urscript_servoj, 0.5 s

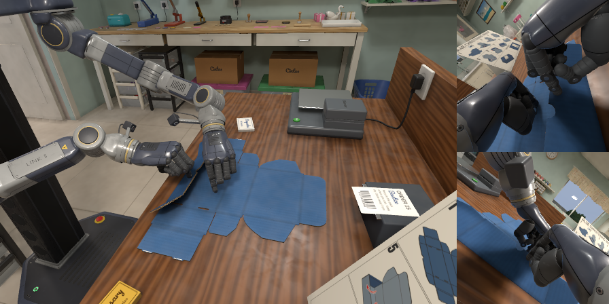R joints 37 30 -80 97 -18 -46 53, 569 -27 44, 53 13 -84, 82 18 55, 0, tips 21 44 81, 18 44 123, 6 43 74, -10 40 66, -22 39 59. L joints 14 60 -64 47 93 -47 -56, 636 -23 14, 13 -26 -96, -40 87 -29, 0, tips 21 -44 80, 17 -51 125, 6 -44 74, -10 -40 66, -22 -39 59. Torso joints 481. Base. Camera 832 -502 448, -26 80 -54, 96 28 -4
servoj([0.6371, 0.5306, -1.4000, 1.6849, -0.3194, -0.8110, 0.9170]) # right
rq_move(255) # right
set_thumb([0.021, 0.044, 0.081]) # right
set_index([0.018, 0.044, 0.123]) # right
set_middle([0.006, 0.043, 0.074]) # right
set_ring([-0.010, 0.040, 0.066]) # right
set_little([-0.022, 0.039, 0.059]) # right
servoj([0.2388, 1.0428, -1.1162, 0.8221, 1.6188, -0.8247, -0.9736]) # left
rq_move(255) # left
set_thumb([0.021, -0.044, 0.080]) # left
set_index([0.017, -0.051, 0.125]) # left
set_middle([0.006, -0.044, 0.074]) # left
set_ring([-0.010, -0.040, 0.066]) # left
set_little([-0.022, -0.039, 0.059]) # left
set_torso([0.481])
set_base([0.000, 0.000, 0.0000])

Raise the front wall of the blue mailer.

servoj([0.5894, 0.5570, -1.3735, 1.5816, -0.2744, -0.7801, 0.9270]) # right
set_thumb([0.021, 0.045, 0.081]) # right
set_index([0.015, 0.059, 0.127]) # right
set_middle([0.006, 0.044, 0.075]) # right
servoj([0.1926, 1.0347, -1.1140, 0.7461, 1.6325, -0.8297, -1.0138]) # left
set_index([0.014, -0.062, 0.127]) # left
set_torso([0.478])
set_base([0.000, 0.000, 0.0003])
